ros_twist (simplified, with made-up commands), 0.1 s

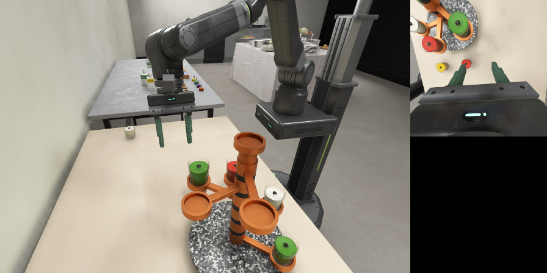R 618 382 219, -3 31 -95, 100 8 0, 60. Camera 628 842 502, -16 -84 -51, -98 18 0

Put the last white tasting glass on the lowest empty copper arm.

twist: {linear: {x: 0.096, y: -0.212, z: -0.064}, angular: {x: 0.07, y: 0.03, z: -0.12}}
gripper: {position: 0.063}
